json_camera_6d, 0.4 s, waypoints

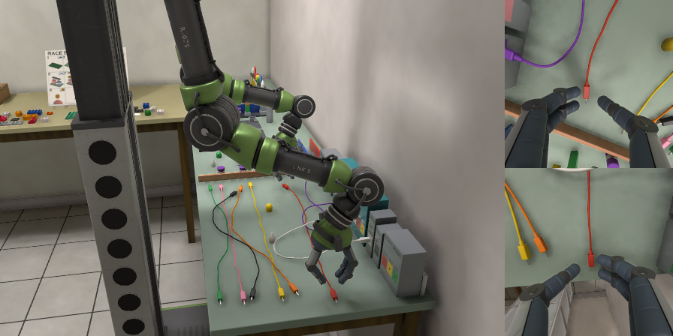R 181 248 1015, 7 90 43, 98 -15 14, 24, tips 0 -21 145, 12 20 147, -12 20 147. L 109 23 1479, 6 89 44, -87 27 -42, 25, tips 0 21 145, 12 -20 147, -12 -21 147. Base. Camera 1508, -2 -90 -44
{"right": {"position": [0.181, 0.248, 1.015], "rotation": [-0.187, -0.413, 0.891, 0.980, -0.145, 0.138], "gripper": 0.024, "thumb": [0.000, -0.021, 0.145], "index": [0.012, 0.020, 0.147], "middle": [-0.012, 0.020, 0.147]}, "left": {"position": [0.109, 0.023, 1.479], "rotation": [0.496, 0.360, -0.790, -0.866, 0.268, -0.422], "gripper": 0.025, "thumb": [0.000, 0.021, 0.145], "index": [0.012, -0.020, 0.147], "middle": [-0.012, -0.021, 0.147]}, "base": [0.000, 0.000, 0.000]}

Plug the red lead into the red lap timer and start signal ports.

{"right": {"position": [0.189, 0.284, 1.031], "rotation": [-0.119, -0.437, 0.892, 0.993, -0.069, 0.099], "gripper": 0.025, "thumb": [0.000, -0.021, 0.146], "index": [0.012, 0.021, 0.147], "middle": [-0.012, 0.020, 0.147]}, "left": {"position": [0.117, 0.057, 1.498], "rotation": [0.497, 0.370, -0.785, -0.868, 0.229, -0.441], "gripper": 0.024, "thumb": [0.000, 0.021, 0.145], "index": [0.012, -0.021, 0.146], "middle": [-0.012, -0.020, 0.147]}, "base": [0.000, 0.000, 0.000]}
